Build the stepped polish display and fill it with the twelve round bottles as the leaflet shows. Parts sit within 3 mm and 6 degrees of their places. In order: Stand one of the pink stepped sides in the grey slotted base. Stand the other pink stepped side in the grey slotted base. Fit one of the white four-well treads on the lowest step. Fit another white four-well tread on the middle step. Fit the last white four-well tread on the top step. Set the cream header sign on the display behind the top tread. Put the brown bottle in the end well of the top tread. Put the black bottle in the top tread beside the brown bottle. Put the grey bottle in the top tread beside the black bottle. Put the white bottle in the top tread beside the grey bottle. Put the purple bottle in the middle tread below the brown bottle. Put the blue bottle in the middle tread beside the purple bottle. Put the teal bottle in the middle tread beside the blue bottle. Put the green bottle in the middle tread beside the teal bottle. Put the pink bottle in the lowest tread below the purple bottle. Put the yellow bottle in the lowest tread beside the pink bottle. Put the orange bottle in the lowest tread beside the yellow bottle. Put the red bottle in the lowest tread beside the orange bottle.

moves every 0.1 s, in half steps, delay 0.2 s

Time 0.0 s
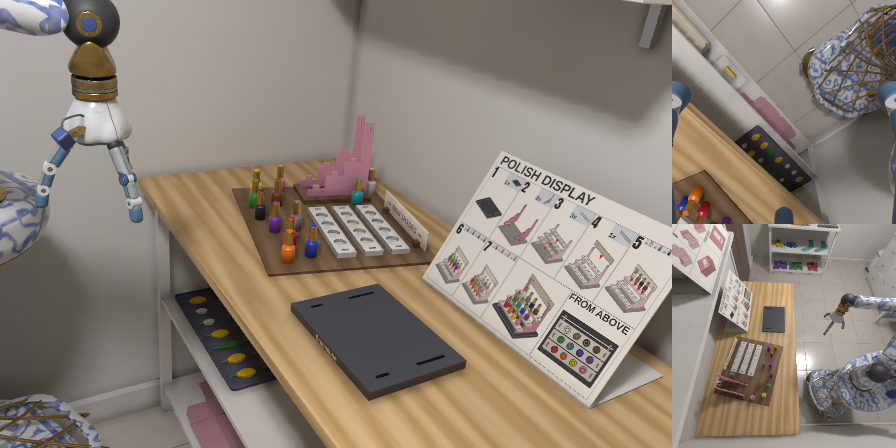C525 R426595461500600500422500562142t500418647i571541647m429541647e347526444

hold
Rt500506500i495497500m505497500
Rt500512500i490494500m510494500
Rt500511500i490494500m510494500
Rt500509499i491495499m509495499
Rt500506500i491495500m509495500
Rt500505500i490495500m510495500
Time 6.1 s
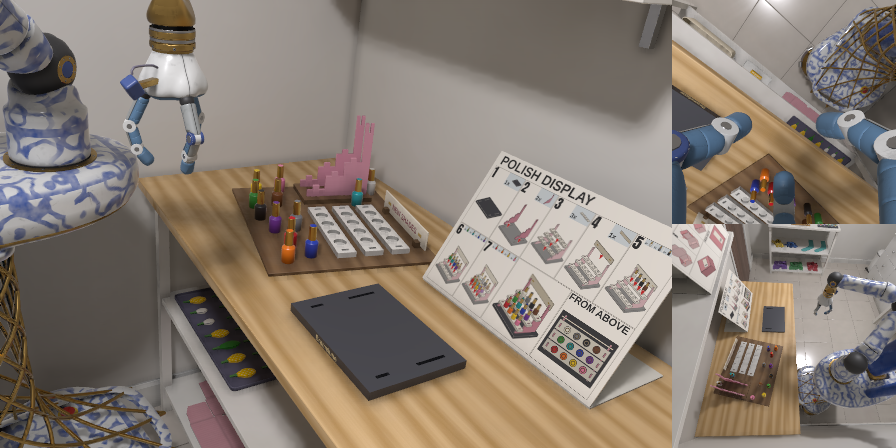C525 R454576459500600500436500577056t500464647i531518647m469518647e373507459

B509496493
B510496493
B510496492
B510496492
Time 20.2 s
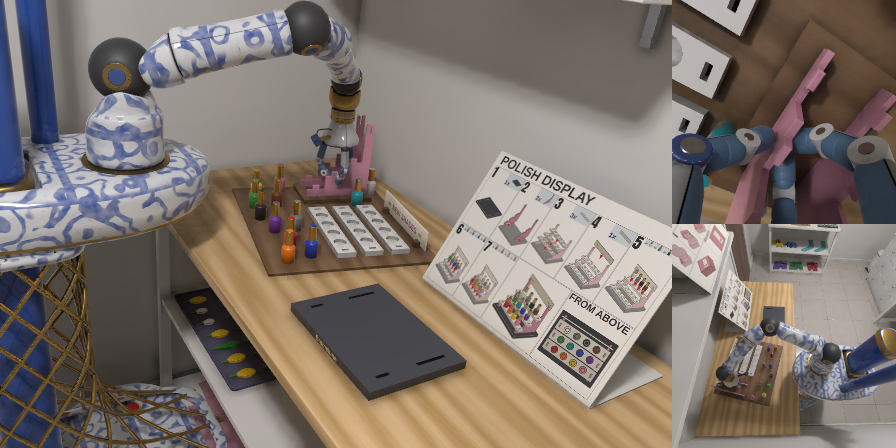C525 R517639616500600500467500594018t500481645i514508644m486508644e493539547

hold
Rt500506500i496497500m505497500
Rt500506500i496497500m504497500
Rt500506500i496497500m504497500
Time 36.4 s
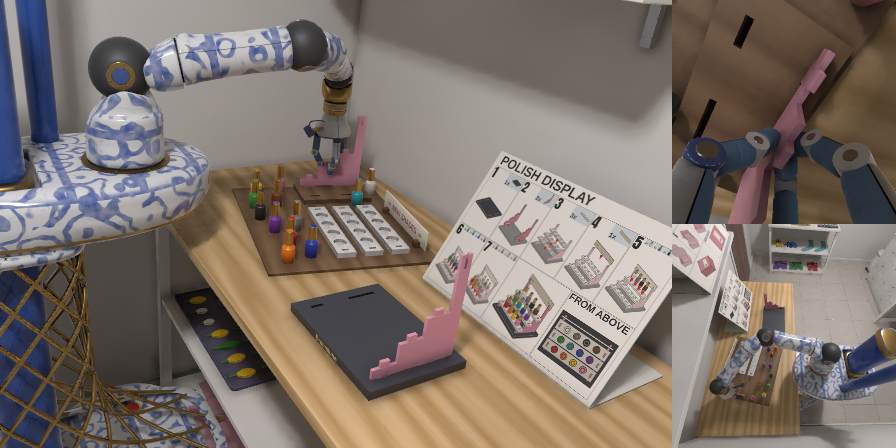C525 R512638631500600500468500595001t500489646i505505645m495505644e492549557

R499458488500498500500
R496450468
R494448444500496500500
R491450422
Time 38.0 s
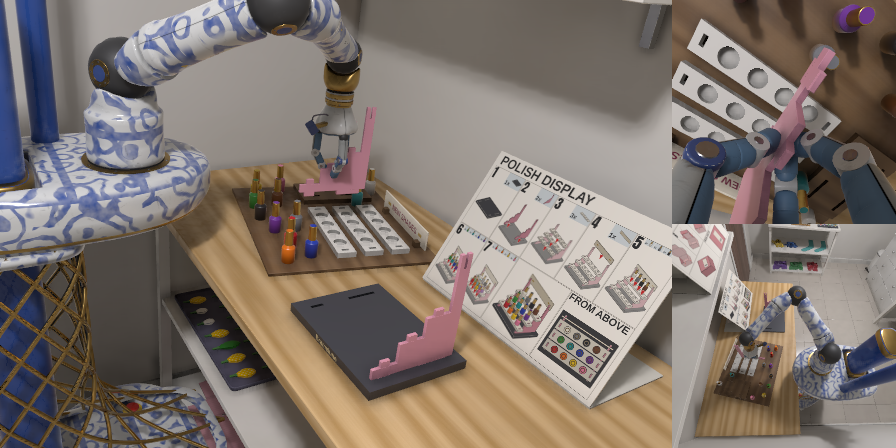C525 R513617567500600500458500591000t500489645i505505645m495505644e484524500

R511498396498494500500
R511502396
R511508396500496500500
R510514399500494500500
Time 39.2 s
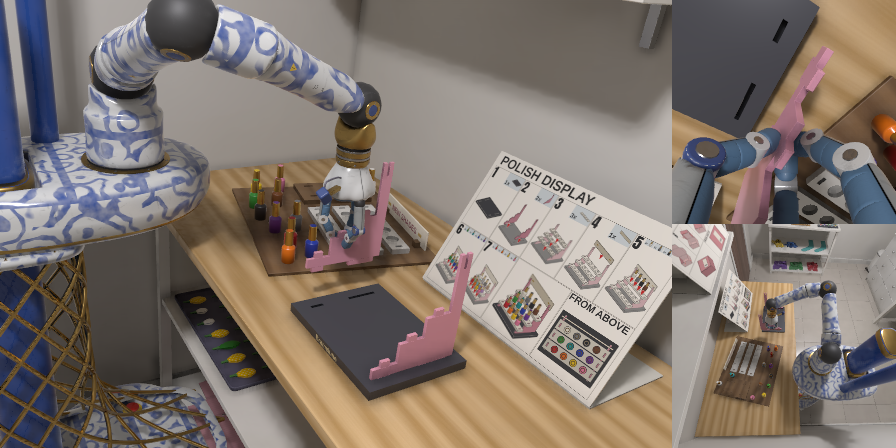C525 R519626500500600501450499586000t500489646i505504645m495505644e456530462

R501532481t499529479
R501514496t499529479
R500502500t499529479
Rt499529479i473475471
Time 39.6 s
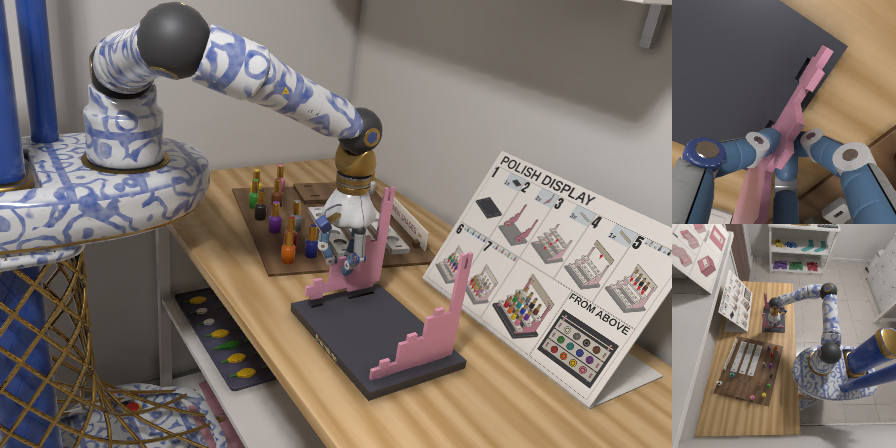C525 R520633492499600501449499586000t500489645i505504645m495505644e454535458

Rt498529479
R502502501500500498500t498529479
R502506501502504493500t498529479
R502508500504506493500t498529479
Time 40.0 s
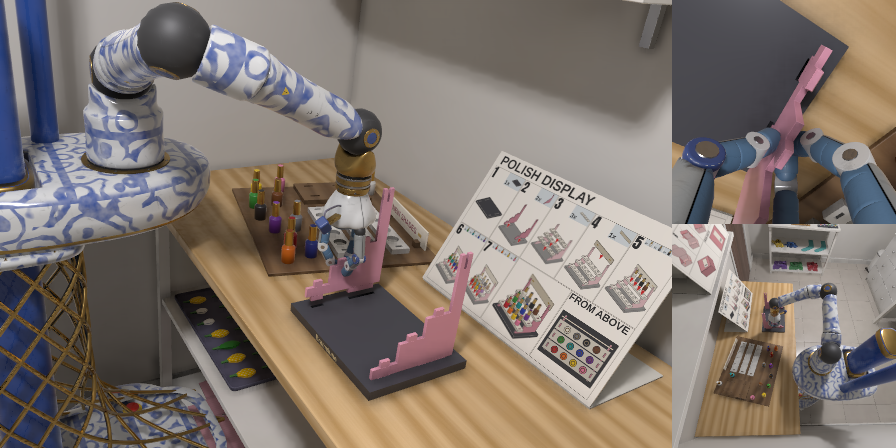C525 R520633492500600500450500586000t500489645i505504645m495505644e454535458

R502510500t498529479i474475471
R502510501t498529479
R500510502t498530479
R498510500t498530479i474475472
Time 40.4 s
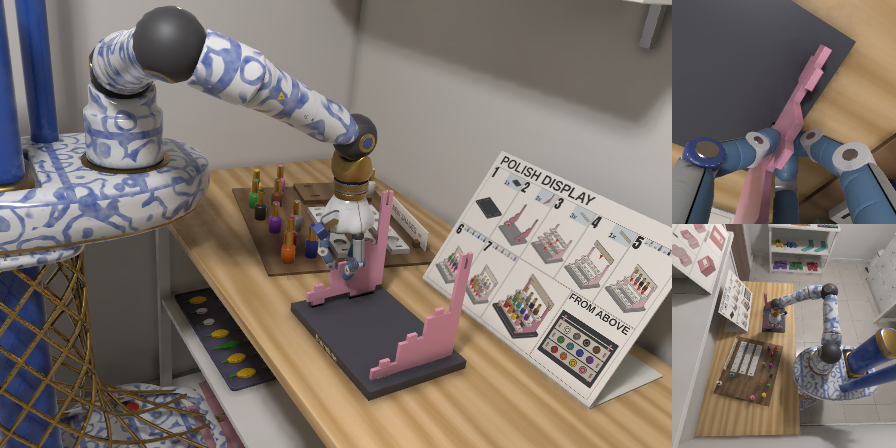C525 R521636492503600502452500588000t500489645i505504645m495505644e454537457

R500510500t498530479
R500512500t498530479e508498506
R498516499t498530479e508492508
R500516498t498530479e506492507
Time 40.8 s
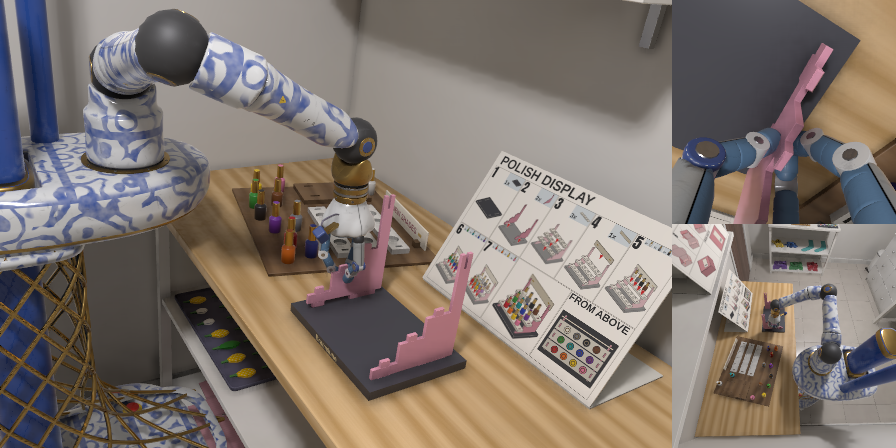C525 R521637492504600502452500588000t500489645i505504645m495505644e454537457

Rt498530479e503496503
Rt498530478
Rt498530478
Rt498530478
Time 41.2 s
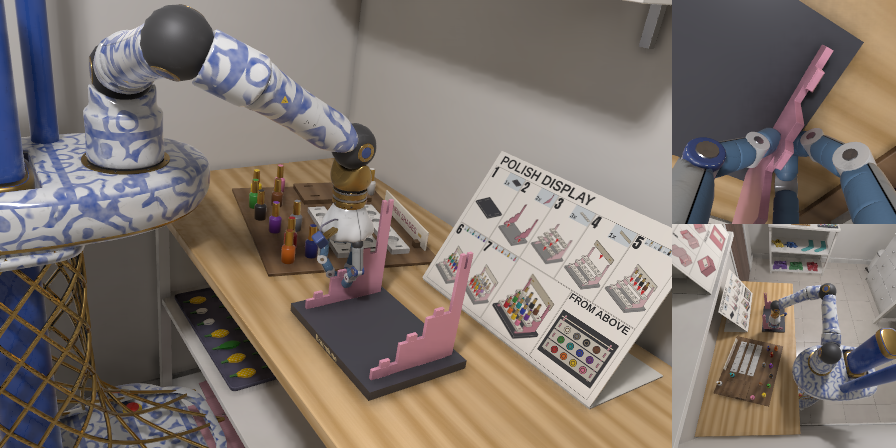C525 R521639492503600502452500588000t500489645i505504645m495505644e455536459

Rt499516491i485488489m516489488
Rt500500501i499500500m501500500
Rt500499500i501500500m499500500
Rt500499499i501500499m499500499
Rt500499499i501500499m499500499
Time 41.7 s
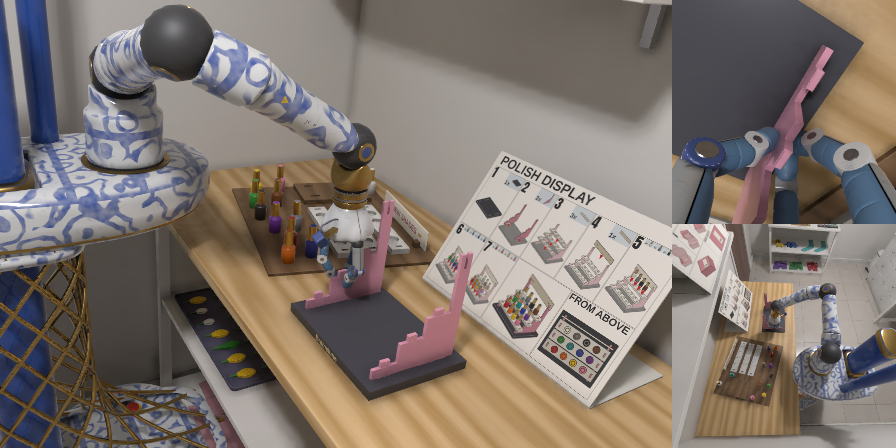C525 R521639492503600502452500588003t500487647i506506646m494506645e455536459

Rt500498499i502500499m498501499
Rt500491500i510505500m491504501
Rt500488500i512505501m489504502
Rt500493501m490504502
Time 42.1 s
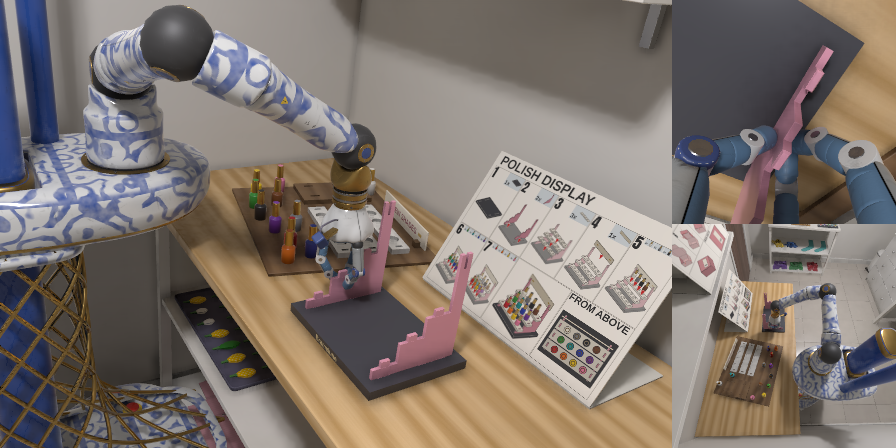C525 R521639492503600502452500588011t500483646i510507645m491508644e455536459

Rt500499501
Rm497501501
hold
hold
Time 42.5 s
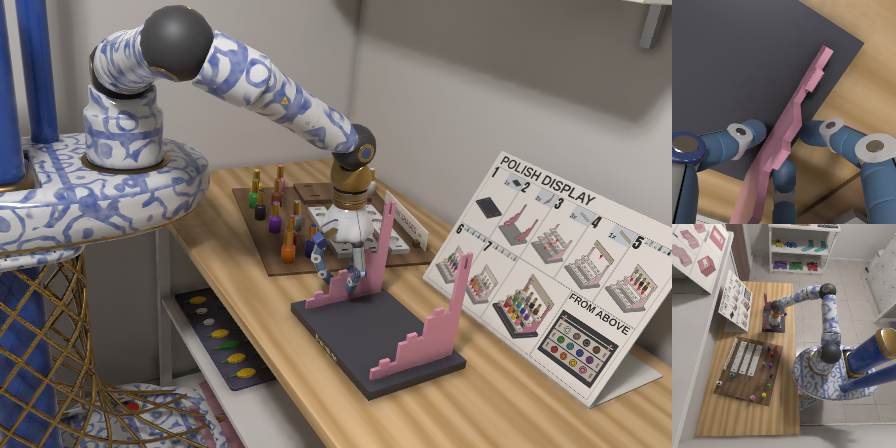C525 R521639492503600502452500588029t500476647i519511646m481511646e455536459

hold
hold
R500496500
R498478500t500494500i505503500m495503500
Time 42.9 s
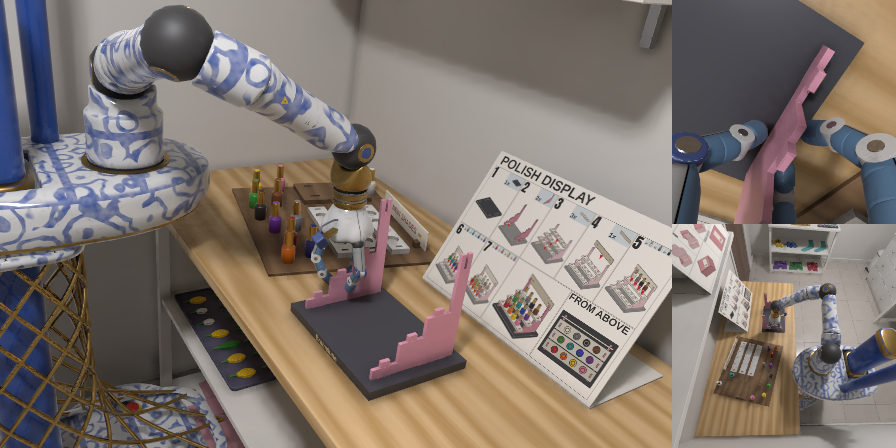C525 R521639492503600502452500588029t500477647i520511646m480511647e455536459

R497456503500502500500t500488500i510506500m490506500
R491448506498510500500t500484500i514508500m486508500
R486450510499520502500t500484500i515509500m485509500
R484460518500524502500
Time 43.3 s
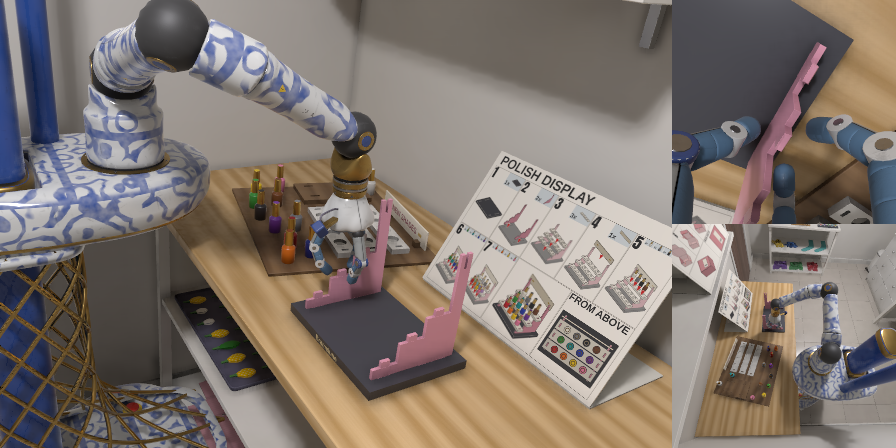C525 R520633492504600502453500588045t500468647i526515647m474515647e454533459

R483472523500524500500
R485484531500524500500
R490490535500526502500
R494494543500530502500
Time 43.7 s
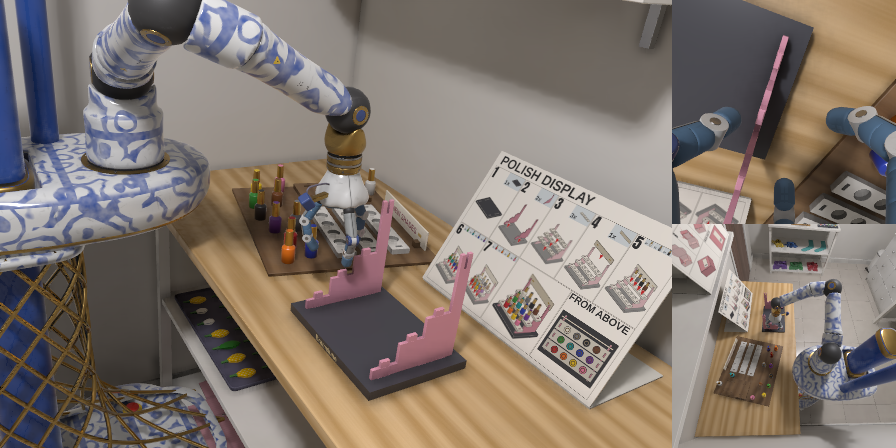C525 R517625497504600500469501595073t500456647i538522646m462522647e451525461

R496496550500534502500
R497498554500536502500
R501500553500538502500
R500502551500538502500
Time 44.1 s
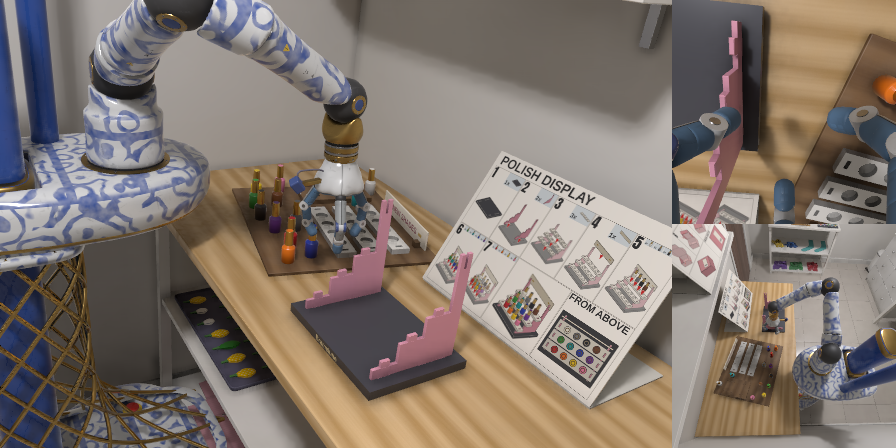C525 R515624508503600499496501600073t500455647i539522646m461523647e456520468

R500502551500536500500
R500502551500536500500
R502502551502536501500
R502502551502536501500
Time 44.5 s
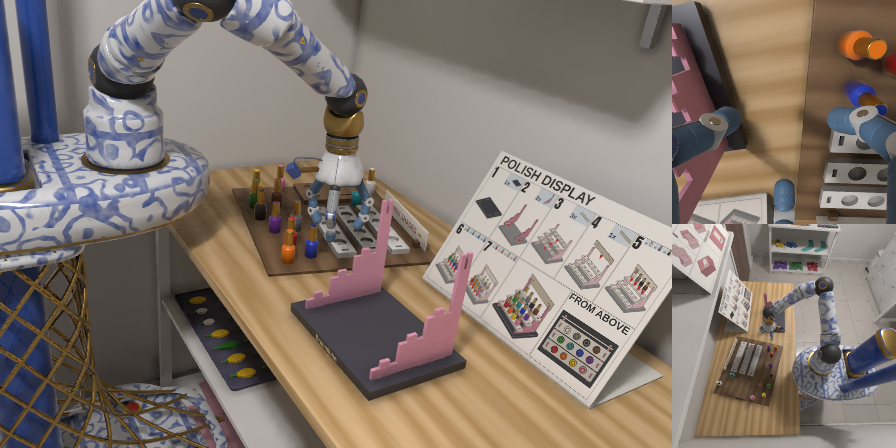C525 R516625519502600499524501597073t500455647i539522646m461523647e463518475

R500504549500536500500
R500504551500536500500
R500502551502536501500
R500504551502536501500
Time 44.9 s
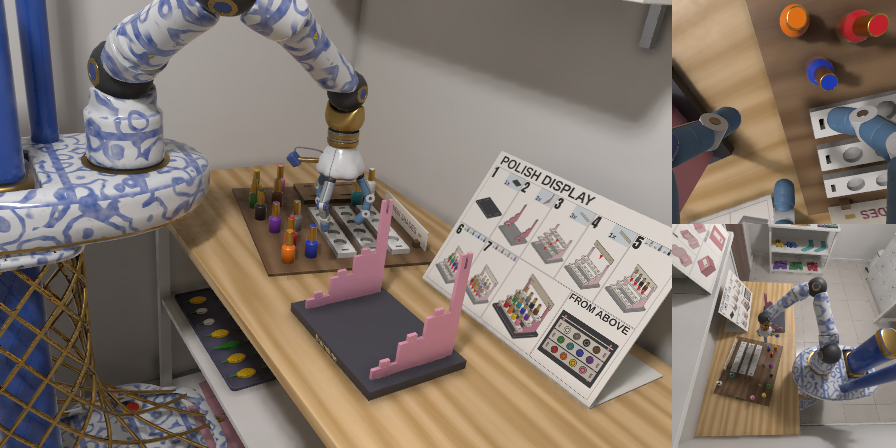C525 R516625529502600499547501589073t500455647i539522646m461523647e467517480

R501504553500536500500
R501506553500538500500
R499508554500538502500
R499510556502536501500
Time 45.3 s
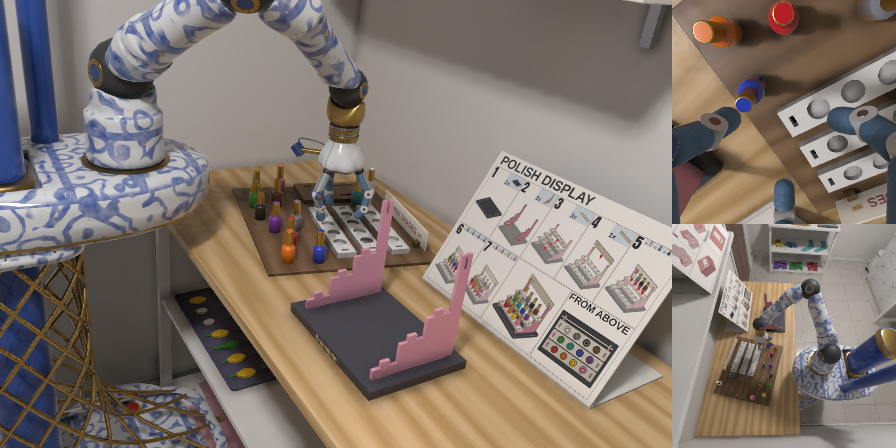C525 R516626541501600499569500572073t500455647i539522646m461523647e473516489

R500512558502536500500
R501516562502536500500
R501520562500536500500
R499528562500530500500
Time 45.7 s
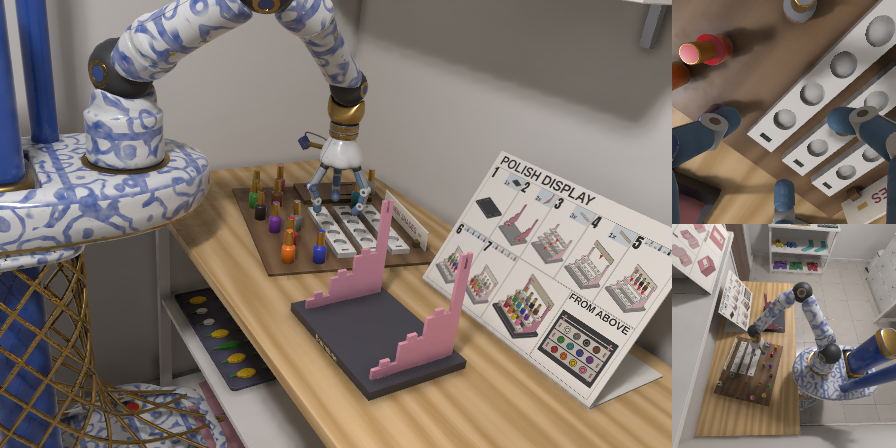C525 R516629555500600500588500547073t500455647i539522646m461523647e480517501

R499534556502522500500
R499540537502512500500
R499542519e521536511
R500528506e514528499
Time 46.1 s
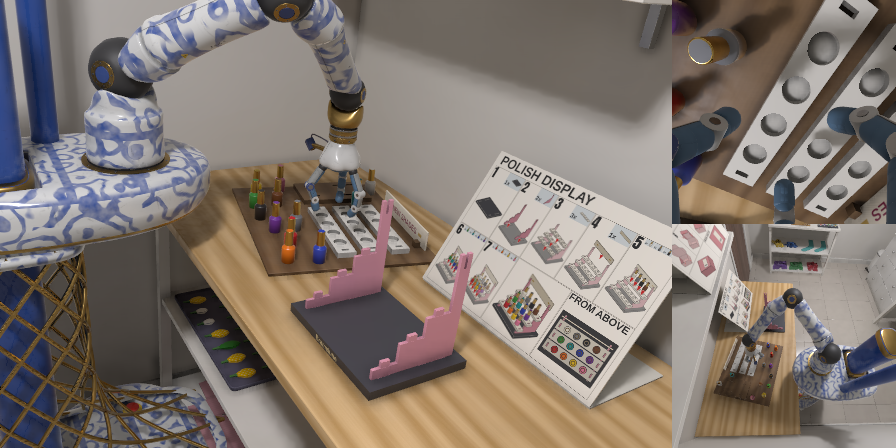C525 R516636566500600500595500532073t500455647i539522646m461523647e485521509

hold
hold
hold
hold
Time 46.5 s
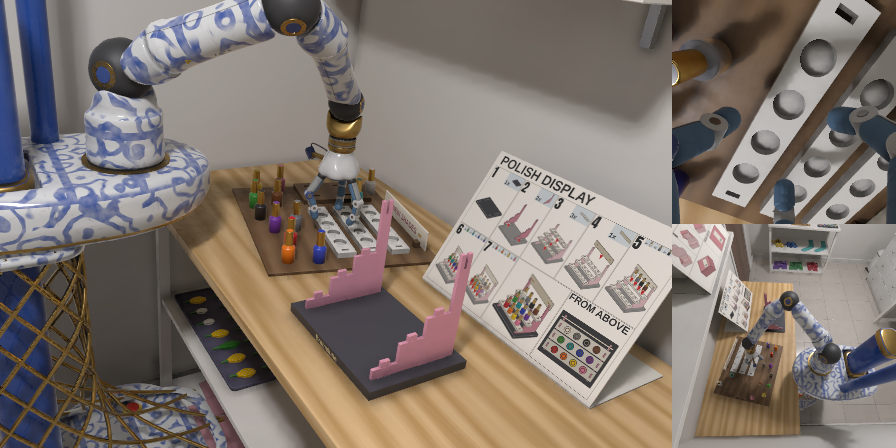C525 R516640567500600500595500531073t500455647i539522646m461523647e488526511

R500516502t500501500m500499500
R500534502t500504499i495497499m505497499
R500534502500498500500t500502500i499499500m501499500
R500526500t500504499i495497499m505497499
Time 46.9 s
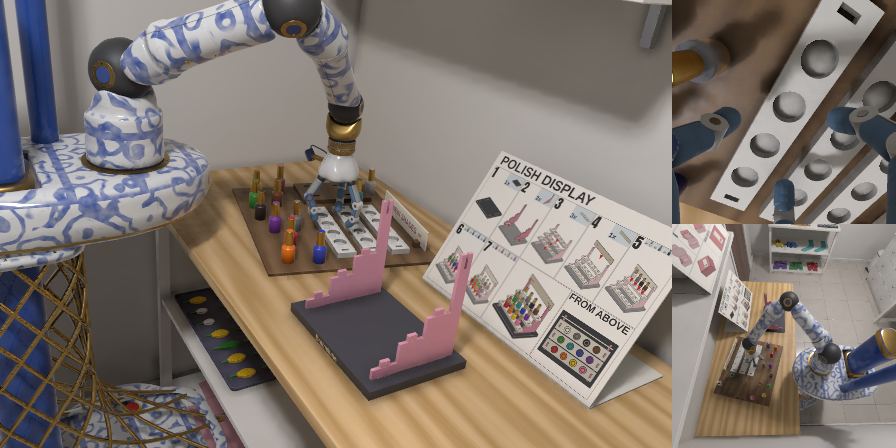C525 R516644567500600500595500531071t500457647i538522646m462522646e489528511

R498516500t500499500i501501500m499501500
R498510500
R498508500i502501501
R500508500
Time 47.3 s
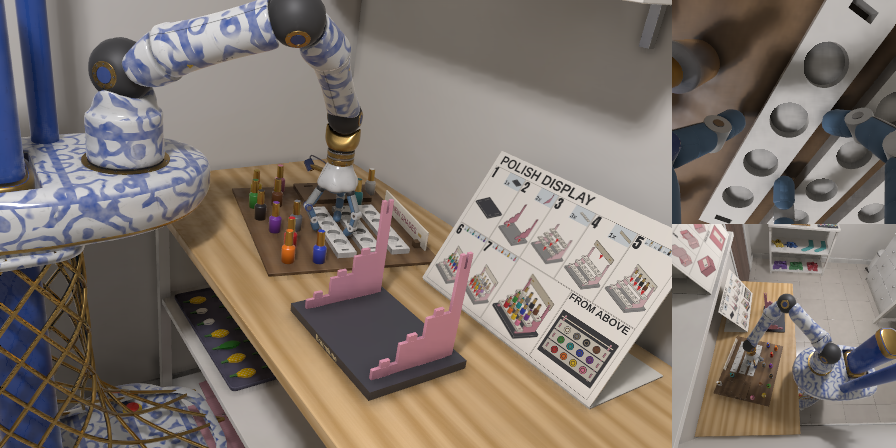C525 R516648567500600500595500532067t500458646i536521646m465521646e491530512

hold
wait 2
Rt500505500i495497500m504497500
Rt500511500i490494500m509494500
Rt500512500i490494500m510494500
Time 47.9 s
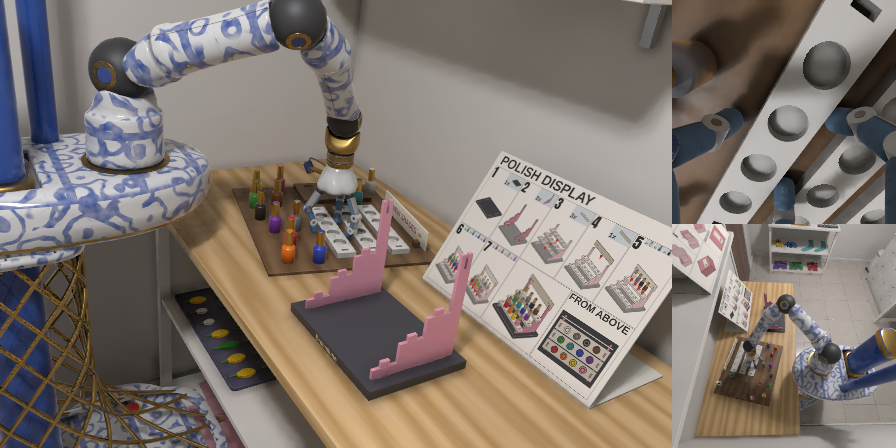C525 R516649567500600500595500532070t500457646i537522647m463522646e491531512

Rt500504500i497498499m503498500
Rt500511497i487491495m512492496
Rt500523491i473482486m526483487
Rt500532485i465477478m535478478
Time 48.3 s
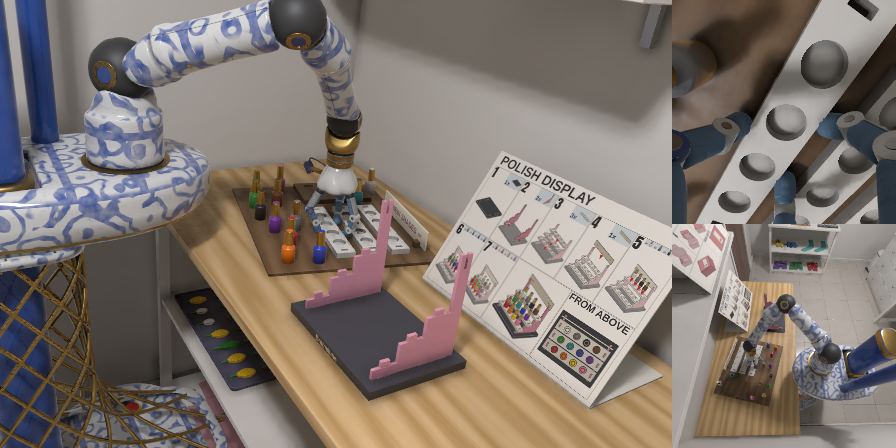C525 R516649567500600500595500532055t500464647i530519647m470519647e491531512

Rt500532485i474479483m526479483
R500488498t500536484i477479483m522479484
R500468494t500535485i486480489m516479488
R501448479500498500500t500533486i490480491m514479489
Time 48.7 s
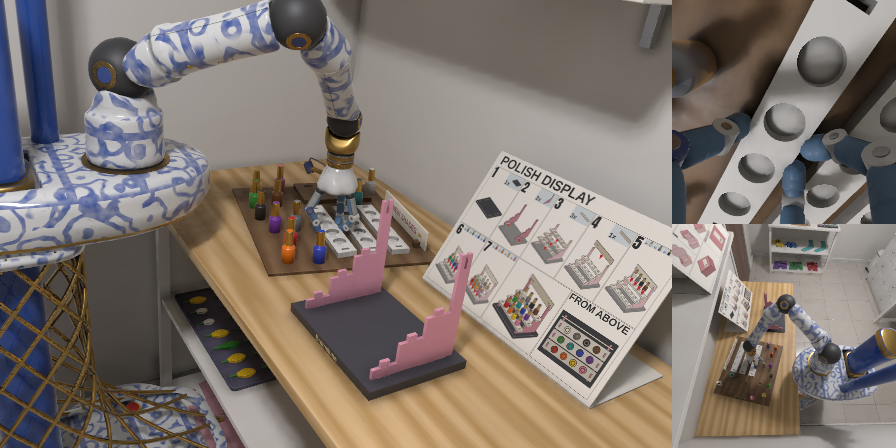C525 R516649567500600500595500532033t500464646i509516640m489517640e491531512

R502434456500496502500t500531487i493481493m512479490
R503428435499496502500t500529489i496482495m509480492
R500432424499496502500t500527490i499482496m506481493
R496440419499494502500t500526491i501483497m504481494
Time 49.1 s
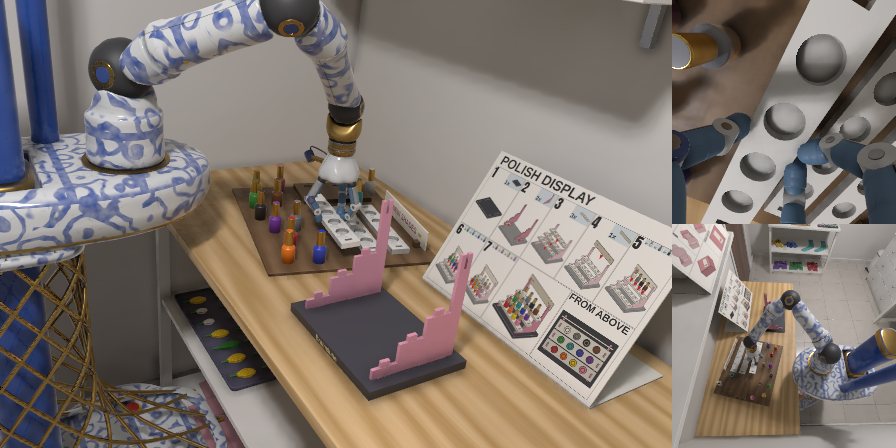C525 R517637561500600500594500534032t500464647i508516640m489516641e484522503

R493446413499494502500t500525491i503484498m501482495
R489452408499494502500t500524492i504485499m499483496
R489456406499494502500t500523492i504485499m498484497
R489464404499494502500i505486499m497484497
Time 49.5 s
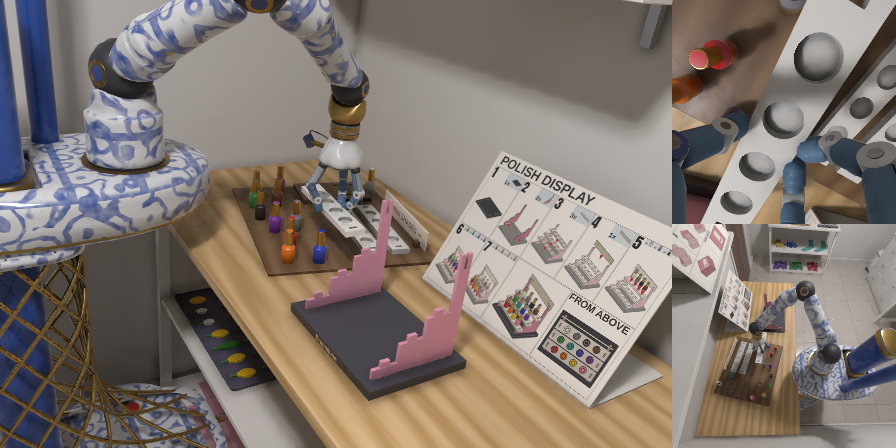C525 R516626545499600500593501537033t500463647i509515641m489516642e475515493

R490474403499492502500i505486499m497484498
R492488401499492502500m497484497
R495502398498494500500t500524492m498483497
R499510397498494500500
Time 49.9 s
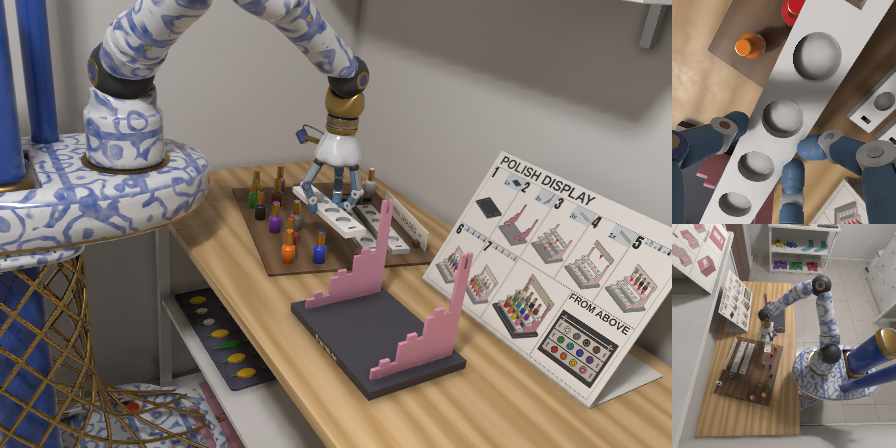C525 R513618524498600499591503542033t500463647i510514642m488515642e462510481

R502516399499494502500
R506520400499494502500t500525492i505485499
R510522401498494500500
R513526402498496500500i506485499m497482497
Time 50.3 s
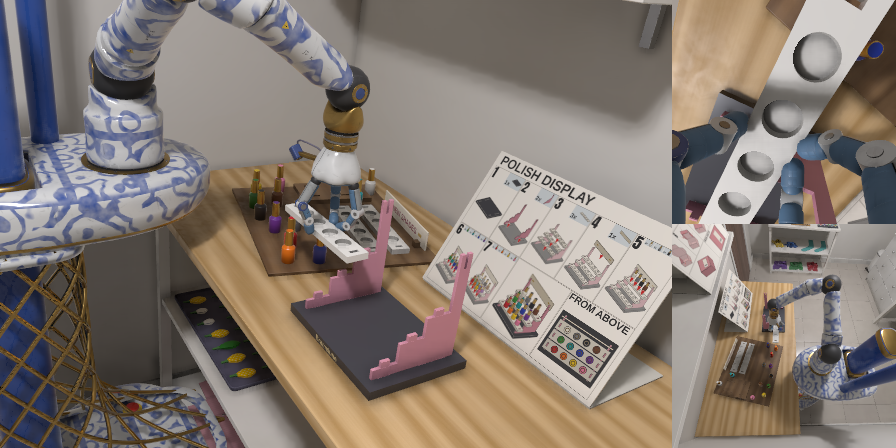C525 R512620502496600499588504546033t500462647i510514642m488515642e453513471

R515530403498496500500e495534472
R522538412498496500500i508486499m496483497e502538477
R525546428
R527548452498498499500
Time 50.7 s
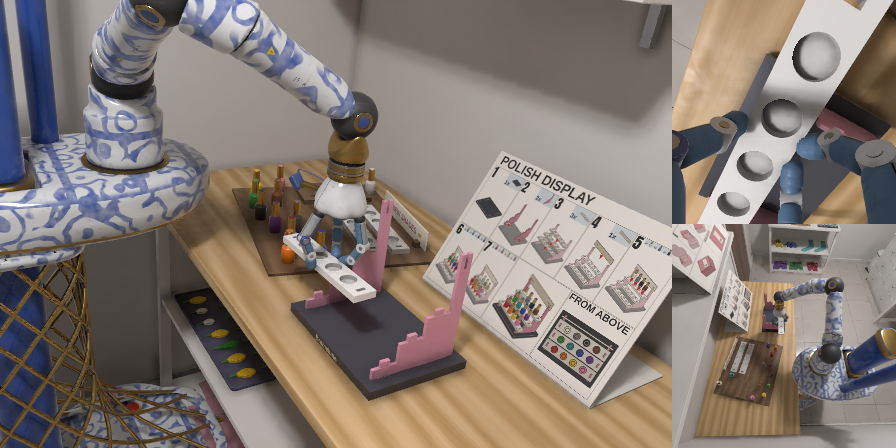C525 R515626480495600498587505550033t500462647i510513642m488514642e450521463

R526544481i505485498m498483497
R520532499t500527490i504484498m499482496
R509516504
R503502503500500500500
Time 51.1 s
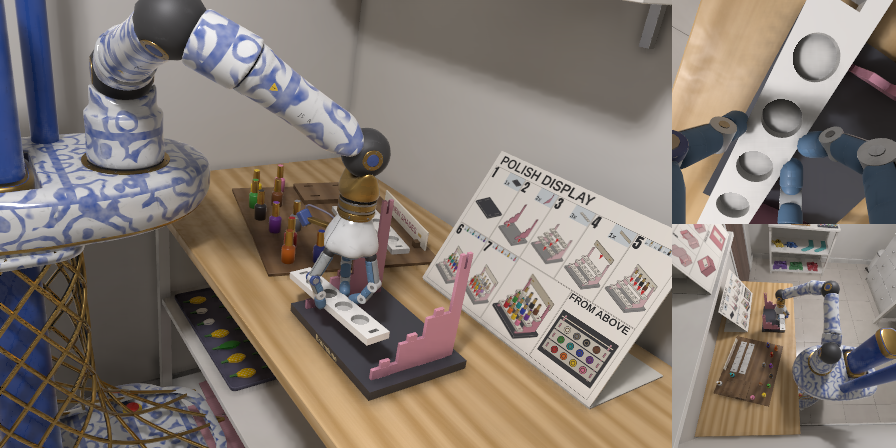C525 R520636469495600498586505551034t500462647i512513642m488514642e454530460

hold
hold
R510500491502502501500
R518500481505506503500
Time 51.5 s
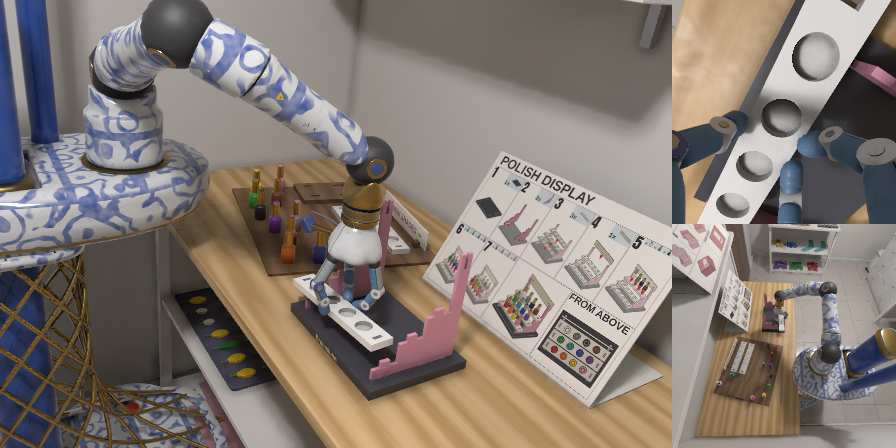C525 R521638469495600498586505551034t500462647i512513642m488514642e455532460

R523502476505506505500
R520502481503506505500
R514502488
R505504497
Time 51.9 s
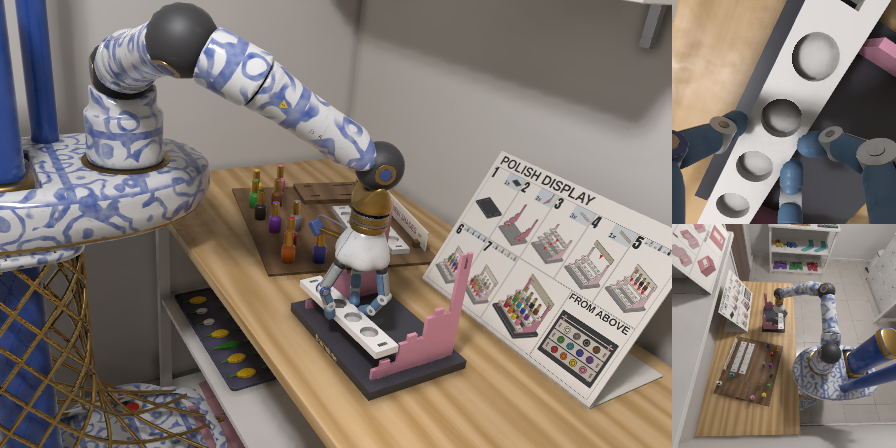C525 R525638465492600501587506548034t500462647i512513642m488514642e458537460

R500506500500500500500
R500508500
R500510500
R500512500
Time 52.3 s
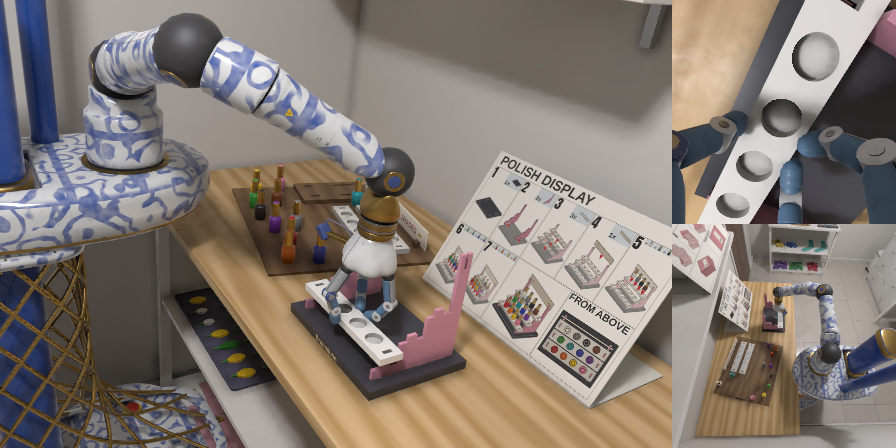C525 R526639464491600502588507548034t500462647i512513642m488514642e459538460

R500512502
R500510500
R500506500
hold
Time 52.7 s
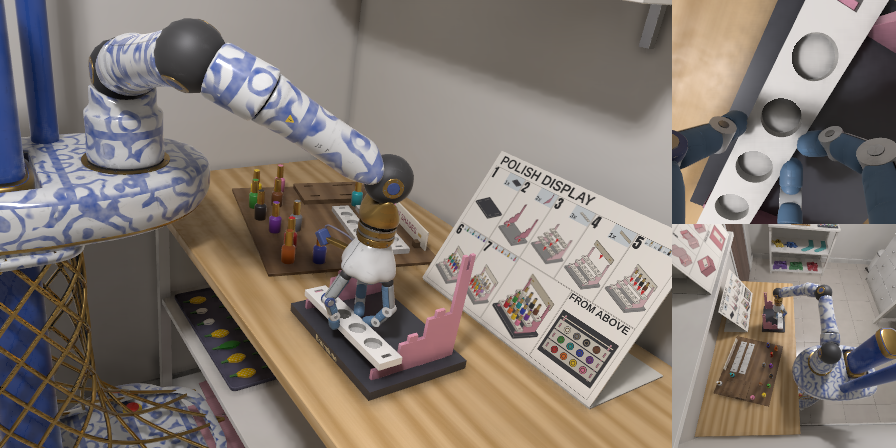C525 R526642464491600502588507548034t500462647i512513642m488514642e460540460

hold
R500500500t500522493i500490498m501489497
Rt500508498i500497499m500496499
Rt500499500i501500500m499500500
Rt500499500i502500500m498500500
Rt500499500i503501501m498501501
Rt500499500i503501501m497501501
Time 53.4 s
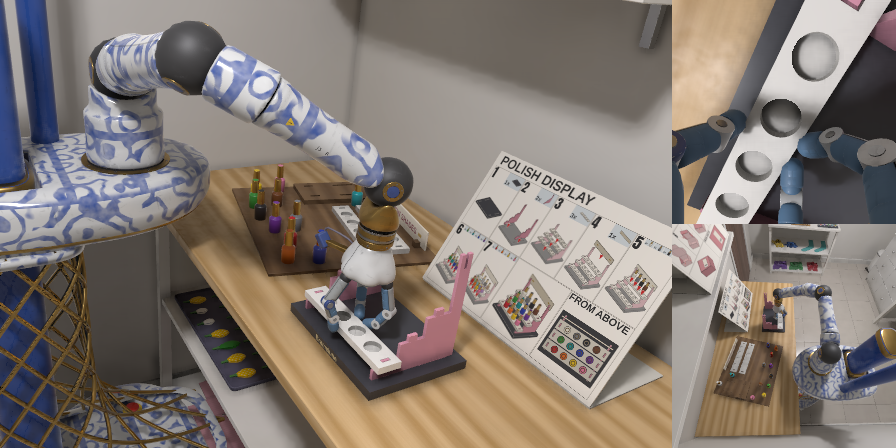C525 R526643464491600502588507548037t500459647i512514642m487515642e460541460

Rt500495500i509503502m491503502
Rt500489499i520508503m478508503
Rt500492499i521507503m479507503
Rt500498499i516505502m485504502
Rt500503500m492501501
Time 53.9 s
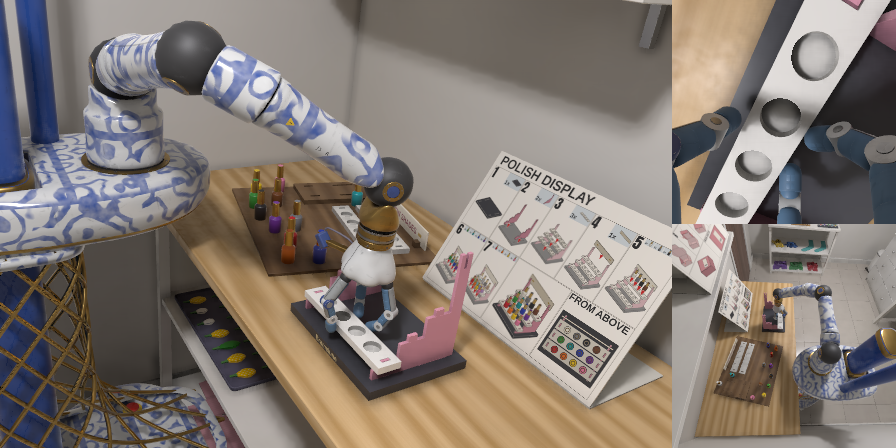C525 R526643464491600502588507548053t500453647i522517644m478518644e460541460

Rt500504500i504501501
Rt500504500
hold
Ri501500500
